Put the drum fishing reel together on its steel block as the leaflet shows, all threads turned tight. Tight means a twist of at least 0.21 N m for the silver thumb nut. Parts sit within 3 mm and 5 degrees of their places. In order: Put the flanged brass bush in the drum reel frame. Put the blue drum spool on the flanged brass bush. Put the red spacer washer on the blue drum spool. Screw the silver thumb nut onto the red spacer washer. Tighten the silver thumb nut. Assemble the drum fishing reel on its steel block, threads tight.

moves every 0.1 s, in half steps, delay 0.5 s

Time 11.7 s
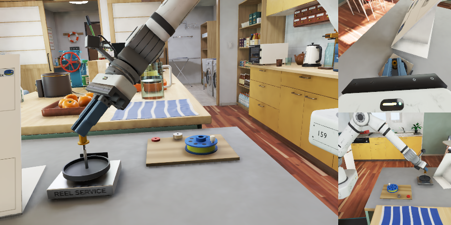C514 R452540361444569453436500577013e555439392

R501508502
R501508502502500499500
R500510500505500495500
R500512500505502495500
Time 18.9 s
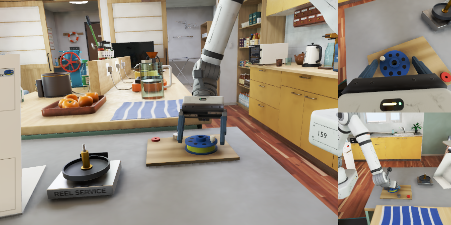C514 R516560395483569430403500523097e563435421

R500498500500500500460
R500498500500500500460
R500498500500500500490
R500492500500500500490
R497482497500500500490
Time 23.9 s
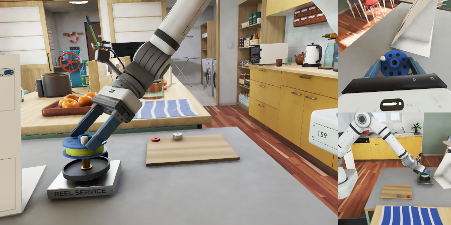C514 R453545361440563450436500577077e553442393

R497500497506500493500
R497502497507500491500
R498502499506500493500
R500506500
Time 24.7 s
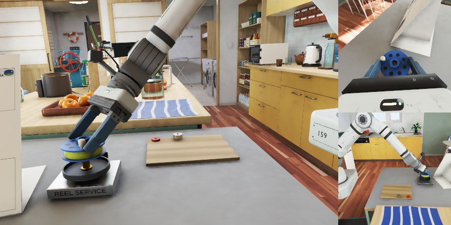C514 R452546361445569454436500577077e552442392

R500510500
R502510501
R502510501
R500512500
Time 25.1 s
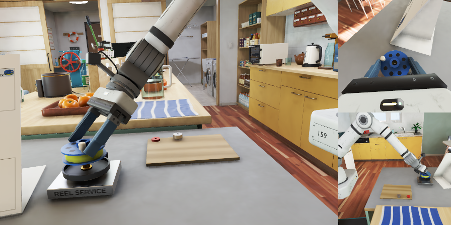C514 R452548361445570455436499577077e552443392

R500512500
R500510500
R502510501
R502508501
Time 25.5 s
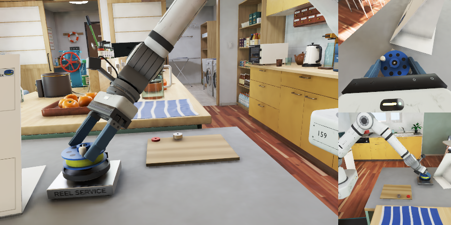C514 R452550361445570455436499577077e551444392

R500506500
hold
hold
R500502500500500500520
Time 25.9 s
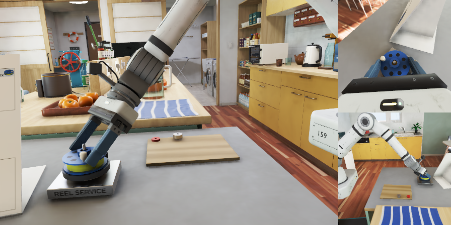C514 R452553361445570455436499577077e550445392

hold
hold
hold
hold
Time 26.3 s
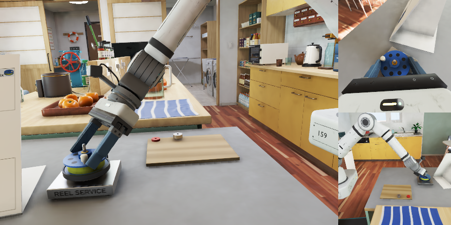C514 R452553361445570454436500577077e549446392

hold
hold
hold
R500490500
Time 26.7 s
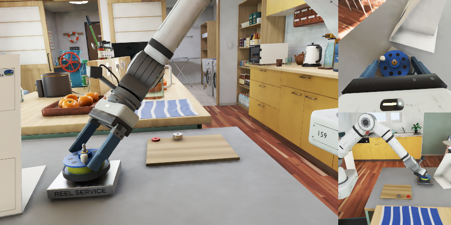C514 R452554361445570454436500577097e549446392

R501478502
R510464515500502500500
R524458534500504500460
R541468561499506502460
R556482584498506501460
R563496596498508499460
R564502599498508499468
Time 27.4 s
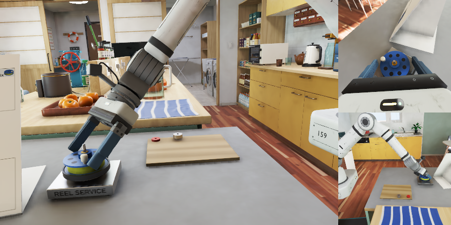C514 R452551361445570454436499577097e551443392

R565508597498510499500
R565510597498512499500
R564512599499514502500
R563514596501516502500
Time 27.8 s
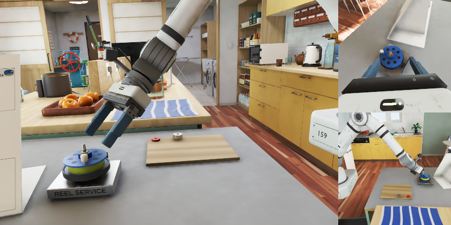C514 R461546374442569456439500579075e559436399

R558520591501516502500
R551522580501514502500
R540524567500512500500
R527524551501510498500
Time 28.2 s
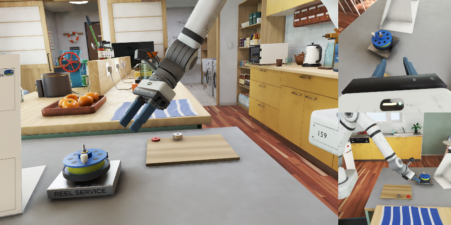C514 R474547393439568460445501584048e565431409

R514522531
R506520516501504498500
R502512507
hold
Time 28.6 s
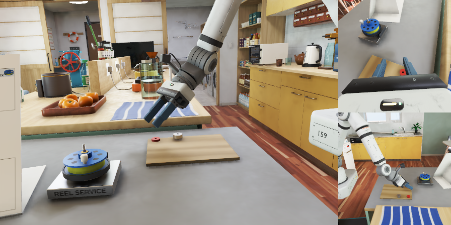C514 R486551410434567467454499589048e568430417

hold
hold
hold
hold
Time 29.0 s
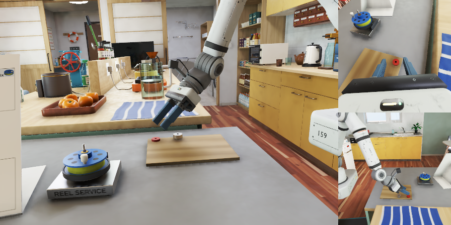C514 R488555416433568469458500591048e567432419

hold
R498498499
hold
hold
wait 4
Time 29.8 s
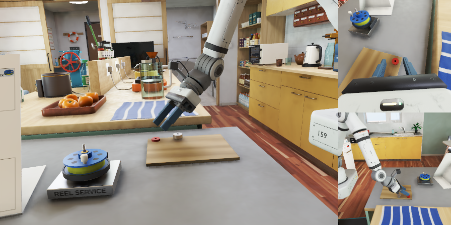C514 R488555416433568469458500591048e567432419

R498504499500500500487
R494512498
R489522495
R485528494
R485528494
R487524494
R491518495
R495512496
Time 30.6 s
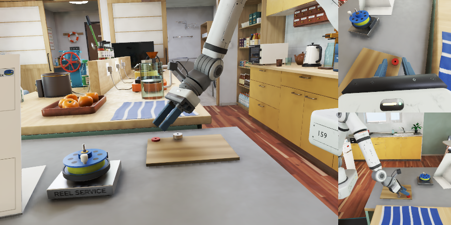C514 R488556416433568469458500591035e565434419

hold
R500502500
hold
hold
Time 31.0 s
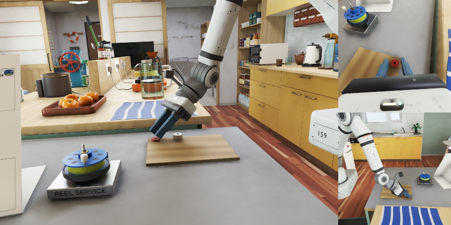C514 R485562415433568469458500591035e560437420

R500500500500500500465
hold
hold
hold
hold
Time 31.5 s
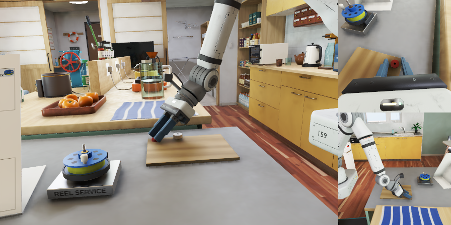C514 R484563415433568469458500591035e559438420

hold
R500494500
R500484500
R494468490500496500500
R487454473500492500500
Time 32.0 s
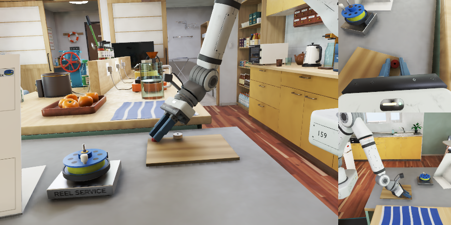C514 R484563414433568469458500591024e559438420

R472444451500486500500
R459444429500480500500
R450450412500474500500
R444458404500472500500
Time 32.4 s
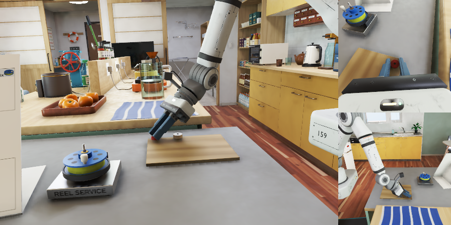C514 R484560414433568469457500590024e561436419

R442464401500472500500
R442470401498472499500
R445474400498472499500
R443476399500472500500
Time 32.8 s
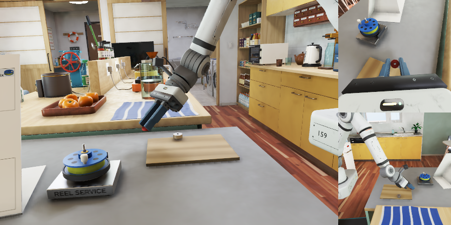C514 R476550401438568461446500584024e564433412

R445480404499474502500
R450484412499474502500
R459492424498480499500
R465496439500488500500
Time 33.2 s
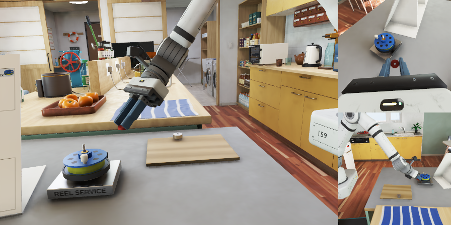C514 R465543382447568449431500572024e559435404

R473502455499494502500
R483504472499496502500
R491506487
R497504495500498500500
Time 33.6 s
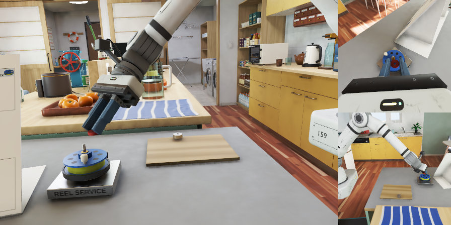C514 R454540364457568441420500559024e552442398

hold
hold
hold
hold
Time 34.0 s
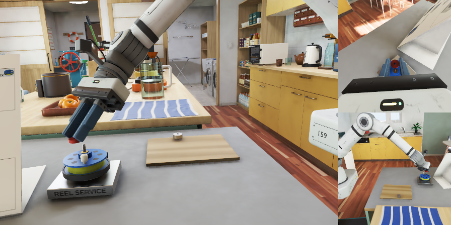C514 R450541357459568440418500557024e549446395

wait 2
R501498502
R505500505
R506500508
R506500508
R506500508
R508502510
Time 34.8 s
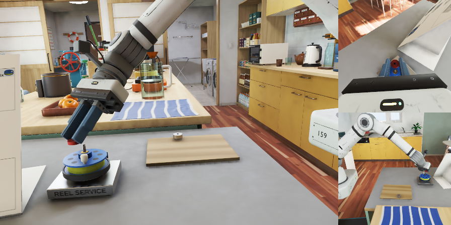C514 R450542357459568440417500556024e549446395

R508502510
R508500508
R507502506
R503506503
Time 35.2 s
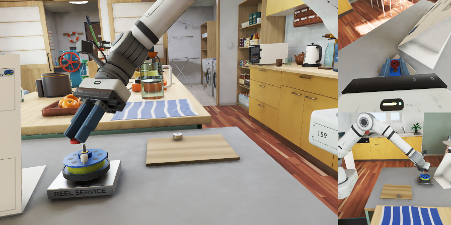C514 R451542359459568440417500556024e550445395

R501512502
R500512500
R501512498502500499500
R499510498505500495500
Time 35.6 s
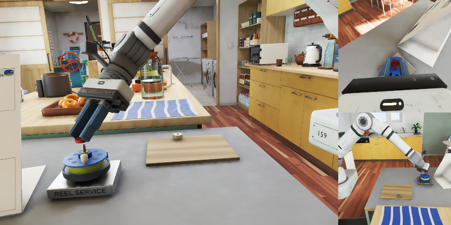C514 R453542360459568440417500556024e550444396

R499510498508500494500
R498508499507500496500
R499510498505500497500
R499510498
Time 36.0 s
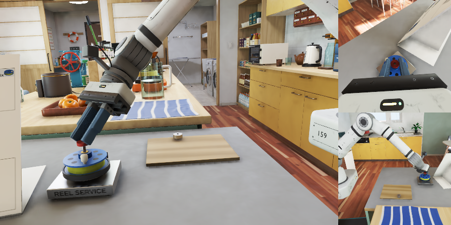C514 R453544361459569440417500556024e549445396

R498508499498500501500
R500506500495500505500
R500506500492500506500
R499506502492500506500
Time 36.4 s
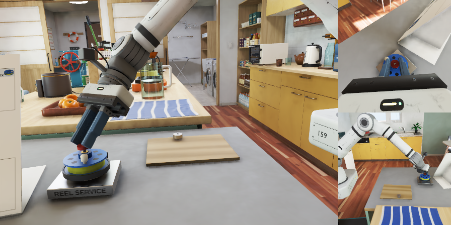C514 R453546360462573443417500556024e549446395

hold
hold
hold
R500500500500500500510
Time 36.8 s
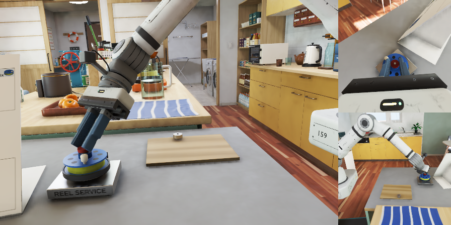C514 R453547361460570441417500556024e548447396

R500500500500500500509
hold
hold
hold
hold
